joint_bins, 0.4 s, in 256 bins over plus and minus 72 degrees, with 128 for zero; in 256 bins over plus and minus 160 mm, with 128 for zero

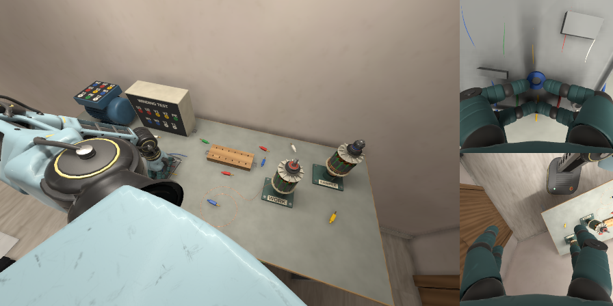R joints 24 145 4 91 -33 115 94, 272 -387 590, 0 0 -100, 0 100 0, 112, tips 19 -66 131, 19 66 131, -19 66 131, -19 -66 131. L joints 79 115 -129 113 -109 44 33, 183 504 -2, 0 0 -100, 89 46 0, 16, tips 19 16 108, 19 -16 108, -19 -7 108, -19 7 108. Torso joints 774. Base. Head 42 54. Camera 105 50 645, 44 39 -81, 67 -74 0

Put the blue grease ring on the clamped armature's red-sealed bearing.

128 128 128 128 128 128 128 255 128 128 128 128 128 128 128 128 128 128 128 128 128 129 130 130 128 130 128 32 128 128 128 128 128 128 128 128 128 128 128 128 128 128 128 128 128 128
